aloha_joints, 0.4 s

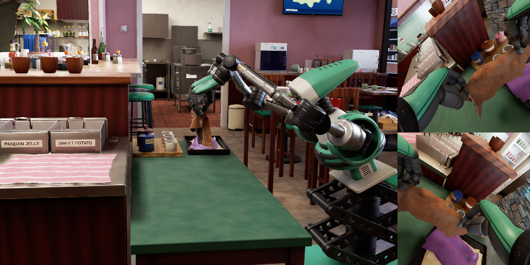R joints 136 19 -67 67 69 -93 49, 706 -47 192, 4 13 -99, 100 -2 3, 0, tips 11 54 121, 21 43 123, 3 64 125, -12 49 121, -27 50 109. L joints 141 30 -76 65 84 -83 25, 723 131 193, 3 -7 -100, -97 22 -5, 0, tips 22 -46 118, 21 -63 123, 6 -42 123, -13 -47 121, -28 -49 109. Torso joints 27. Base. Camera 963 1823 432, -13 -97 -18, -99 13 2
[2.454, 0.520, -1.326, 1.137, 1.469, -1.456, 0.442, 0.00, 0.022, -0.046, 0.118, 0.021, -0.063, 0.123, 0.006, -0.042, 0.123, -0.013, -0.047, 0.121, -0.028, -0.049, 0.109, 2.374, 0.328, -1.168, 1.176, 1.204, -1.617, 0.853, 0.00, 0.011, 0.054, 0.121, 0.021, 0.043, 0.123, 0.003, 0.064, 0.125, -0.012, 0.049, 0.121, -0.027, 0.050, 0.109, 0.027, 0.000, 0.000, 0.000]

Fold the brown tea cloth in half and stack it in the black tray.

[2.460, 0.397, -1.346, 1.055, 1.474, -1.417, 0.441, 0.00, 0.019, -0.058, 0.112, 0.021, -0.056, 0.121, 0.005, -0.037, 0.120, -0.013, -0.047, 0.121, -0.027, -0.049, 0.109, 2.367, 0.441, -1.171, 1.221, 1.227, -1.613, 0.798, 0.00, 0.019, 0.080, 0.105, 0.018, 0.027, 0.114, 0.004, 0.054, 0.121, -0.012, 0.049, 0.121, -0.028, 0.050, 0.109, 0.028, 0.000, 0.000, 0.000]
